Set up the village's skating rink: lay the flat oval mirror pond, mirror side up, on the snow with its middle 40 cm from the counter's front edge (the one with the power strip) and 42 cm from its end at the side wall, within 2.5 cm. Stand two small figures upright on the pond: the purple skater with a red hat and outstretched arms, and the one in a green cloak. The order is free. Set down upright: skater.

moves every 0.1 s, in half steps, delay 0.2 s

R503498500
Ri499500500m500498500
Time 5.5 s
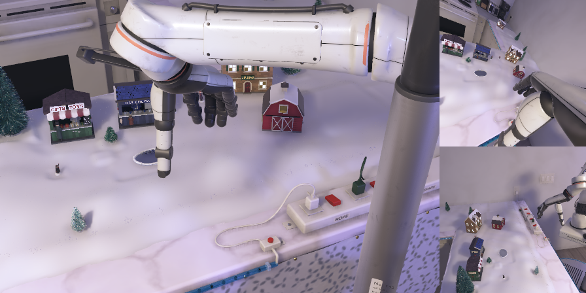C535 R483639450500600500535500594136t521485675i530648677m506649678r482650673l460647646e577575390

Ri497500500m500473498r500485502l500497502
Ri494500500m501437479r501441491l502469509
Ri493500499m502424446r502417458l509424494
Rm503448440r503433425l510416454
Rm502480459r502471437l506449436
Rm501496485l501488453
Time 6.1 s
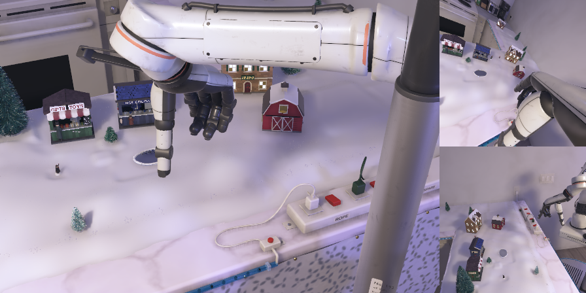C535 R484639450500600500535500594103t521484675i523645677m507571637r484571644l467584648e577575390

Rm500499491r501500493l500501482
R503500500i500501500r500501497l501501493
R499508511500498500500t500506501i500496500l501501495
R495518528500494500500t500511501i500490500
R488530544500490500500t500514501i500488500
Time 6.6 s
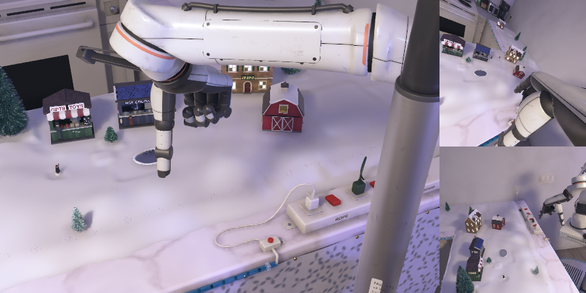C535 R483639451500600500535500594097t521485675i522643678m509562606r486557595l470555587e577575390

R486538557498488501500t500513500i500489500
R482546565498482501500t500512500i500488500
R481552574500478503500t500512500i500489500
R481554577501474502500t500513500i500489500
R480554578501472502500t500511500i500488494
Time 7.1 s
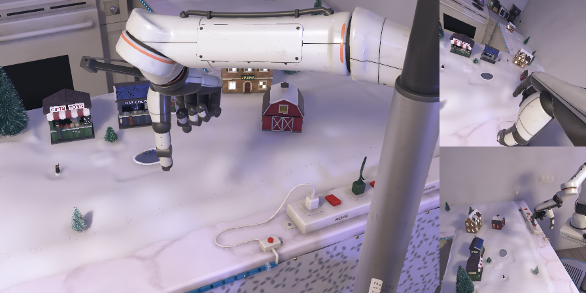C535 R479650465501600498523502597065t522506677i522623678m509562606r486557594l470556584e573576394

R480554578501470504500t500509498i499490491
R480556578501470504500t500509492
R479556581501470504500t500506497i500497499m500500499
R478556579501470504500t501512501i502486497m500500496r500500497l501500497
R479556581503470503500t500496505i500500499m501500500r500499500l501500500
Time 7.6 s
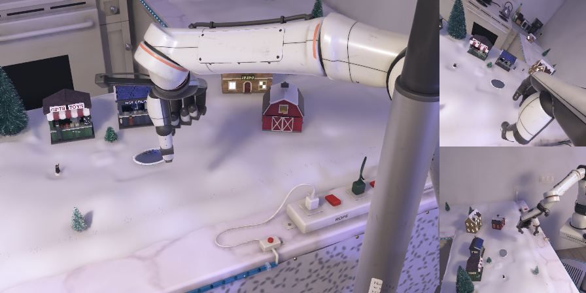C535 R472665486502600497496504600040t522524672i521608670m509562606r486557594l470556584e567580403

R481554579503472503500t500495501m500500501r500500501l500500501
R481554579501474504500t499497494m500500502
R482554578501476504500t501508498i501495499m500500499r500500499l500500499
R483552572503480503500t501519498i502483496m500500496r500500496l501501496
R485548568503484503500t500499497i500503500m500500501r500500501l501500500
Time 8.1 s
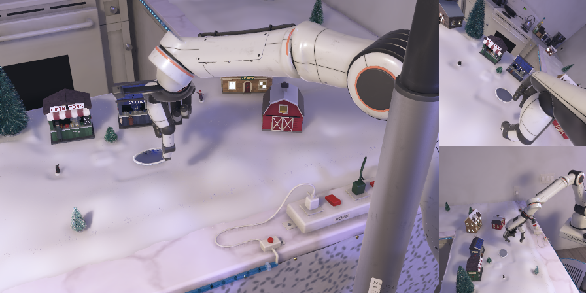C535 R466681508503600495469505595038t522525672i521607669m509562605r486557594l469556585e559588416

R487538556503490503500t498493495i499509502r500500502
R489530546t499489496
R495520531t500496498l500500501
R498508513503500503500t500499500
R500498500
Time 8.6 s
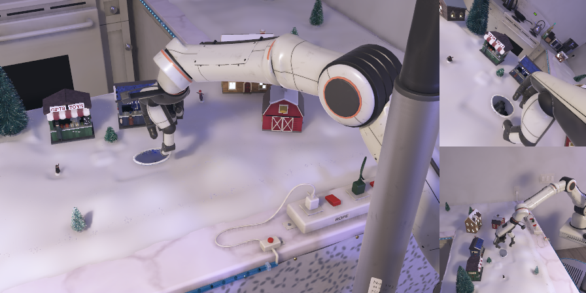C535 R462693524503600496459505591038t521525668i521608669m509562606r486557594l470555584e552599429

hold
hold
hold
R502496499
R502494499
hold
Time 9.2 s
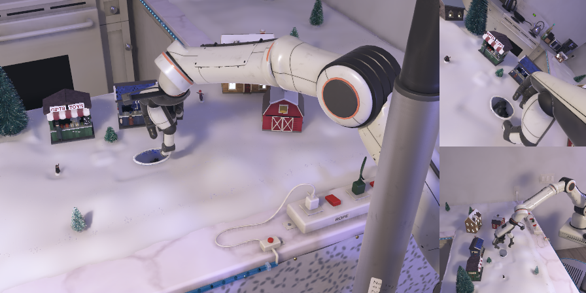C535 R462693525502600497459504591038t521525668i521608669m509562606r486557594l469556585e552600429

hold
hold
R492510499500498500500
R481522503500496500500
R481528503500496500500
R488524502
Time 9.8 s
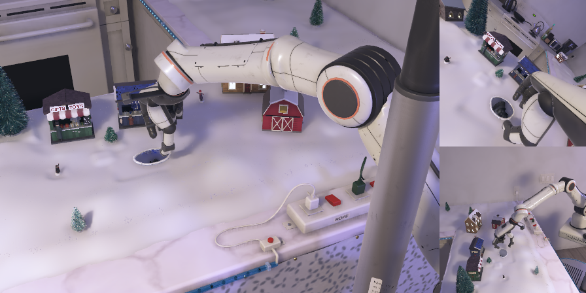C535 R461693525502600497458504591038t521525668i521608669m509562606r486557594l469556585e551600430

R494520500
R499518498
R502514499
R502512499
hold
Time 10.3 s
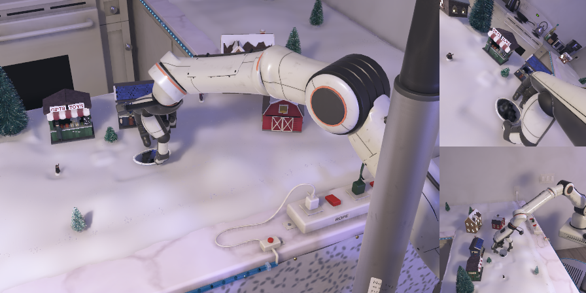C535 R457700526502600496457504590038t521525668i521608669m509562606r486557594l469556585e548604432

hold
R503510497i500502500
R502514499497500500500
hold
R503514497t501505491i501497491
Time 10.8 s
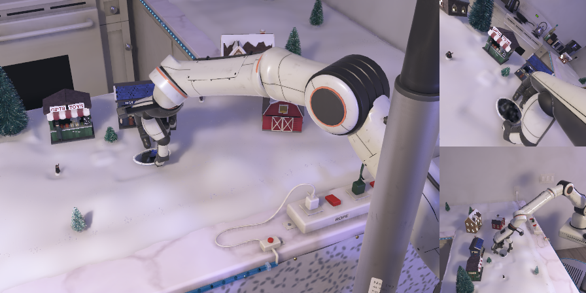C535 R457702526501600497457503590038t521525668i521607669m509562606r486557594l469556585e548605432

Ri501496491
Rt502505491i502495491
Rt500502503i500497503m500500499r500500499l501500499
Rt500502504i500496504m500500497r500500497l501500498
Rm500500496r500501496l501501497
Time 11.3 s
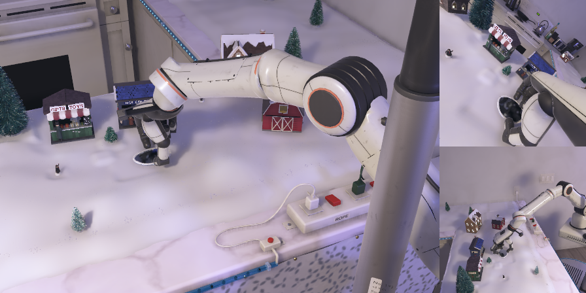C535 R457704526502600496457504590033t522529659i522604659m509562606r486557594l469556585e548606433

Rt500503501m500500496l500501497
Rr500501498
hold
hold
R503502497
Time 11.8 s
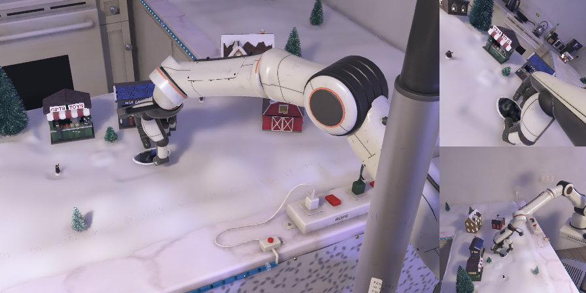C535 R457703526501600496457504590031t522530663i522603663m509562601r486558590l469557581e548605433

R503498497
R503492497t500503498i501497498m500500499r500500499l501500499
R503486497
R502480499i500497498
R502478499t500505498i500496498m500500499r500500499
R502474499t501506498i501495498m500500498r500500498l500500499
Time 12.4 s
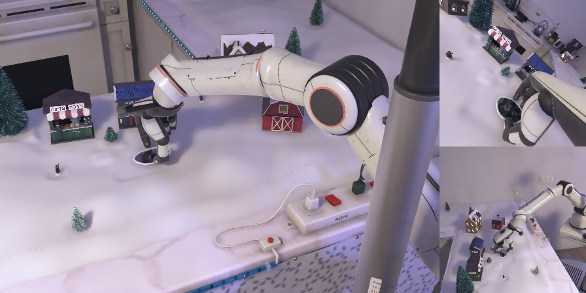C535 R457701526502600496457505590031t522530663i523603662m509562600r486558589l470557580e548605432

R502472499i501494498r500501498
R502480499t501507498i501493498m500500498r500501498l500500498
Rt501508498i501492498
Rt501509497m500501498r499500498
Rt501510497i501491497l501501499
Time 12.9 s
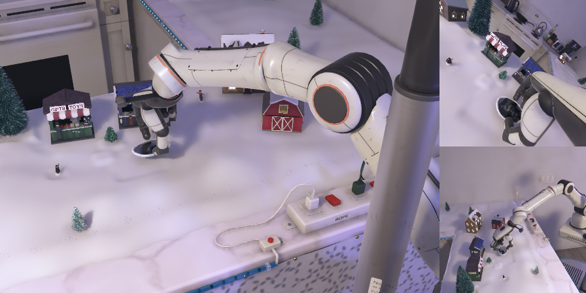C535 R457696526501600496457504590032t522529662i522603662m509562598r486558587l469557579e549603432

hold
Rt501511497i501489497m500500498r500501498l501501499
R503498497
Rt501513496i502488496m500500498r500501498l500500498
hold
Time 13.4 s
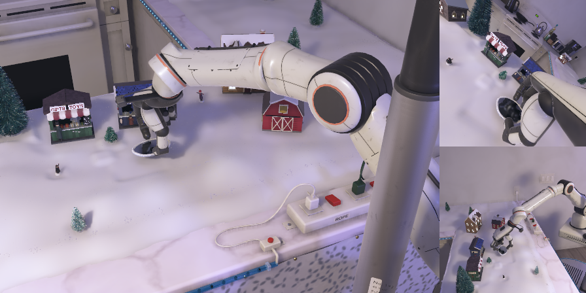C535 R457696526502600496457504590032t522529662i522603662m509563595r486559584l470558577e549604432

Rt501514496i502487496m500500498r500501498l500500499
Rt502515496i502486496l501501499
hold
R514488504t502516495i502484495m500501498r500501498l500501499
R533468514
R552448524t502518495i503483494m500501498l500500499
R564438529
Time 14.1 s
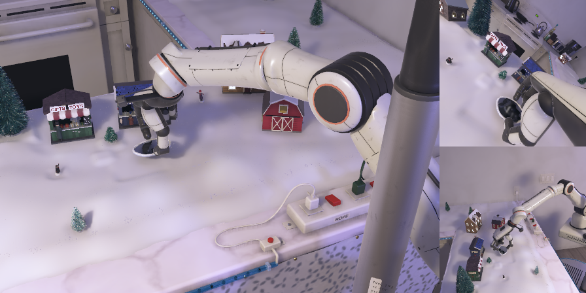C535 R458695526502600496457505590032t522530662i522603662m509563591r486560582l469559574e550603432

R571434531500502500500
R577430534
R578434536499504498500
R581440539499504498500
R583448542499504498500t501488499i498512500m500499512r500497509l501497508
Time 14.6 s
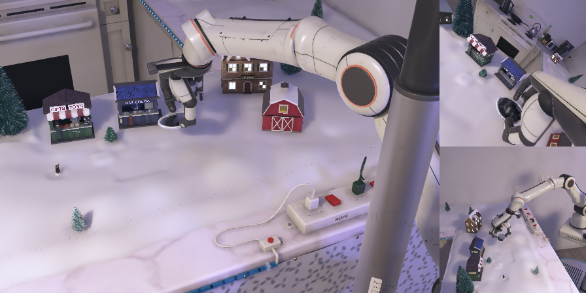C535 R475679535501600496458504590025t522534661i523597660m509564590r486561580l469559573e560595431

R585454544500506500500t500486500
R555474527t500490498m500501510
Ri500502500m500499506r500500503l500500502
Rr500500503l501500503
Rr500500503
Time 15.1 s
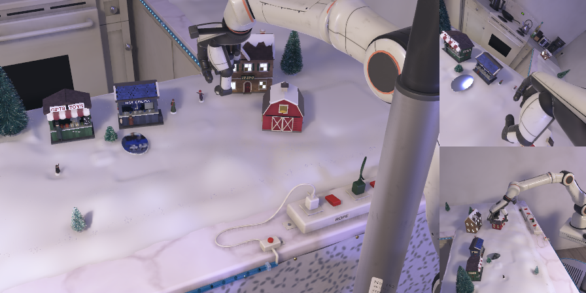C535 R496667545500600496461504592026t524534656i523599656m509563601r486558589l469556581e568592432

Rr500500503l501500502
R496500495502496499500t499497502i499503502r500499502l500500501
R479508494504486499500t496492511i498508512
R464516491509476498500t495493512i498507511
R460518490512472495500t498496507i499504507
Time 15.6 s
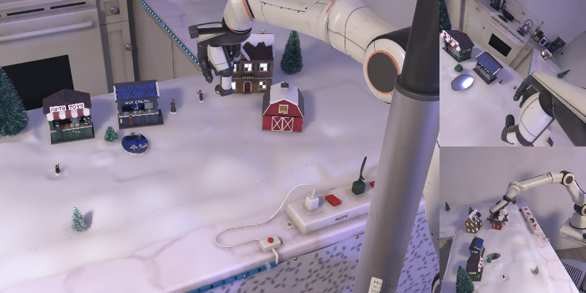C535 R495667545501600496460504592026t524533655i523600657m509562605r486557593l470556584e568592432

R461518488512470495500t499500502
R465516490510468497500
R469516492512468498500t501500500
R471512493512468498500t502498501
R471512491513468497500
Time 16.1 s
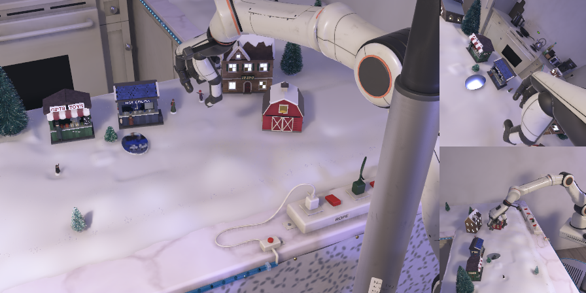C535 R485672544506600506437499578037t520527667i521608669m509562605r486557594l470556584e565594433

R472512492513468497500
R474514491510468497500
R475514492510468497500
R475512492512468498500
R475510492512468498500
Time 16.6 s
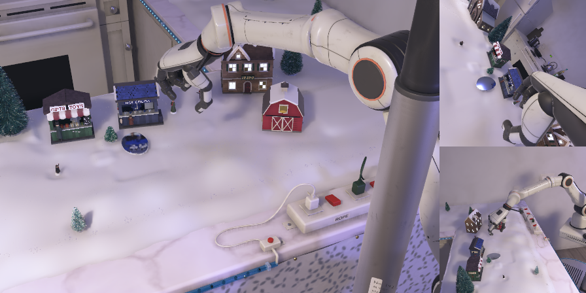C535 R476676543506598519416494555038t522525668i521608669m509562605r486557594l470556584e563595433

R475512492510468497500
R475514492510468497500
R475514492510468497500
R477512491510468497500
R475514492510468497500
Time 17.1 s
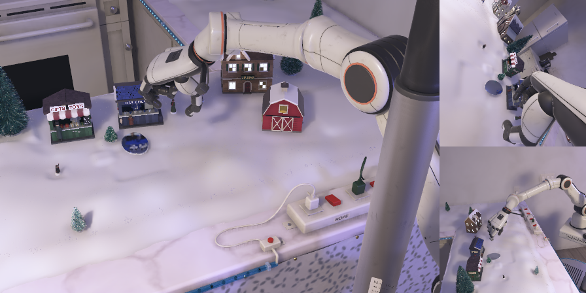C535 R469680542503595531404494526038t522525668i521608669m509562605r486557594l470556584e561598436

R476514494510468497500
R474516494510468497500
R471514493512468498500
R469516492510468497500
R465520493510468497500
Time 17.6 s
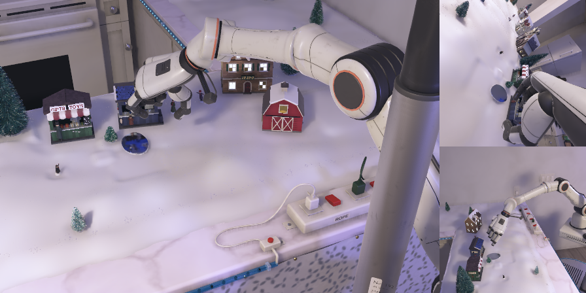C535 R461684541496591541400498495038t522525668i521608669m509562605r486557594l470556584e558603439

R462522493510470497500
R459522493509478498500
R464518494504488499500
R480510496503494500500
R497500497501498502500
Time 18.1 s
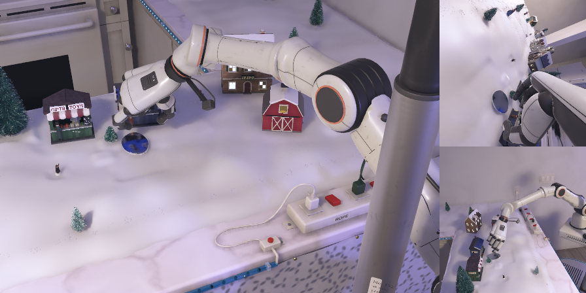C535 R450690540487587548405503468038t522525668i521608669m509562605r486557594l470556584e552613444

hold
hold
R493514495
R487528490500498500500
R485532489
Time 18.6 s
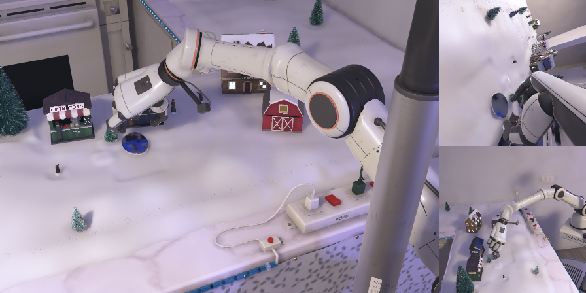C535 R447691539485587548406503465038t522525668i521608669m509562605r486557594l470556584e551615444

R491526492
R498522494
R502520496
R500514497
R500512497
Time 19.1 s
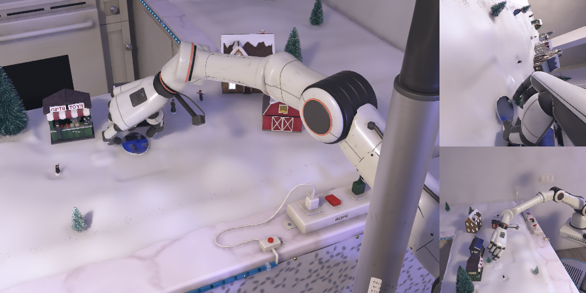C535 R444699538485587548407504464038t522525668i521608669m509562605r486557594l470556584e548618445

Ri500501501
hold
Ri500502501
Ri500503501
R502508499
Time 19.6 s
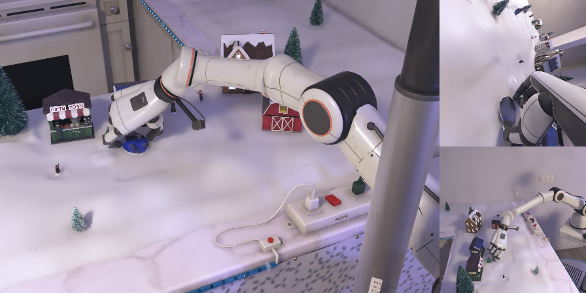C535 R444701537484586548407503464038t522525668i521606668m509562605r486557594l470556584e548619445

R502514499500500500500
R501520502t500502496i501500496
Rt501505490i502497491
Ri502496491
Rt500501499i501497498
Rt500503503i500495502m500500499r500500498l501500499
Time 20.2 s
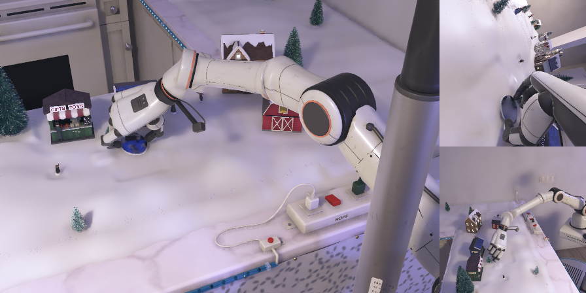C535 R444703538483586547407502464033t522529661i522605661m509562605r486557594l470556584e548619446

R503504495m500500497r500501497l501500498
Rt501505498i501495498m500500496r500501497l500500497
Ri501495497r500501497
hold
hold
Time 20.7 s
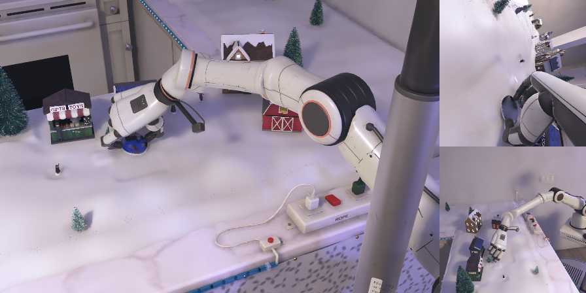C535 R444703538484586548407503464032t521529661i522604661m509562602r486558591l470556582e548619446

R503502497m500500498l501501499
R503496497
R503490497
R503484497
R502478499t501506499i501494499m500500499r500500498l500500499
R502476499t501507498i501493498
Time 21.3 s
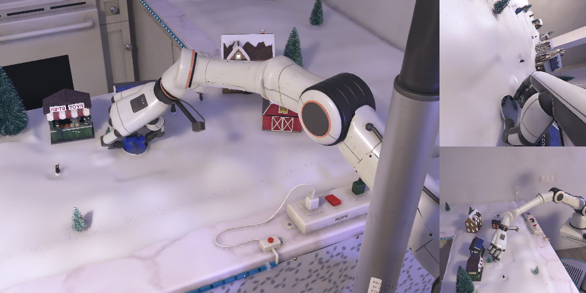C535 R444702538484587547407503464032t522529660i522604660m509562599r486558589l470557580e548619446

R503472497
R502472496t500509498i501492498m500501498r499501498l500500498
R500480497
Rt500510497i501491497m500500498r500501498l500501498
R502496499
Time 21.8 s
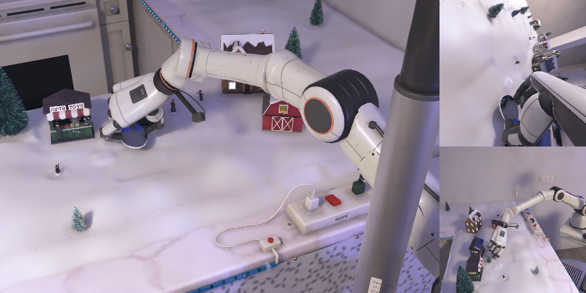C535 R444696538484587548407503464033t522529660i522603660m509562597r486559587l469557578e549617445

Rt501512497i502489497m500500498r500500498
R503496497
Rt501513497i502488497m500501498r500501498l501500499
R503492495498500501500
R505480490497502503500t501514496i502487496m500500498r500501498l501501498
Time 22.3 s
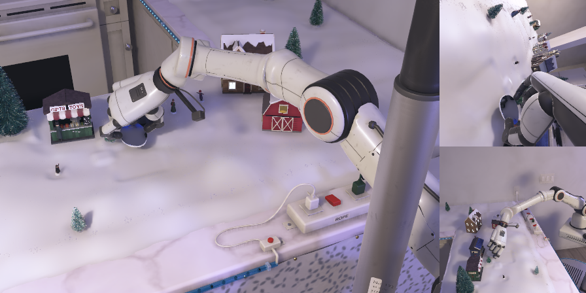C535 R444695538484587548407503464033t522529660i523603660m509563595r486559584l469558577e549617445

R507472489491506505500
R507474489480512507500t501516496i502485495m500500498r499500498
R506480492474518509500
R505484493472520511500t501517495i502484494m500501498r500501498l500500499
R505486496471520512500
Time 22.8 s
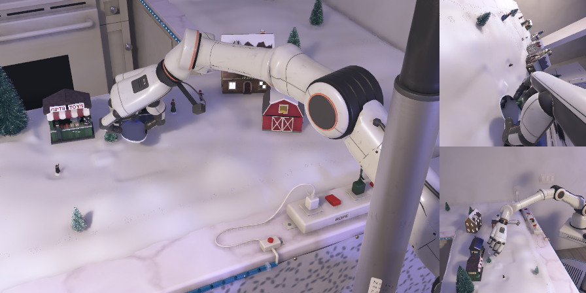C535 R445691536483591539405495471033t522529660i523603660m509563592r486560582l470559575e550615445

R505488496471518512500t502519494i503483494m500500498r500501498l500501499
R506490495471518512500
R505488493474520512500
R506490495474520512500
R505490493472518511500
